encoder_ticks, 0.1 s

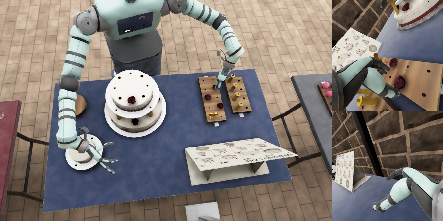R joints 57 45 -3 53 116 -74 29, 703 -306 164, 4 86 -51, 100 -4 0, 81, tips 13 -1 104, 18 79 105, 3 128 86. L joints 27 61 0 103 105 -88 1, 516 345 92, 0 0 -100, -71 71 0, 54, tips 12 -6 104, 18 -73 105, 3 -72 105. Torso joints 152. Base. Camera 960 -204 1117, -35 19 -92, 37 93 5
2699,2566,2009,2656,3368,1207,2376,81,13,-1,104,18,79,105,3,128,86,2351,2745,2048,3225,3242,1052,2059,54,12,-6,104,18,-73,105,3,-72,105,152,0,0,2048

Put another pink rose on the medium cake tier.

2699,2566,2009,2656,3368,1207,2376,81,13,0,104,18,78,105,3,128,86,2347,2737,2046,3223,3233,1058,2052,51,12,-9,105,18,-71,105,3,-70,105,152,0,0,2048
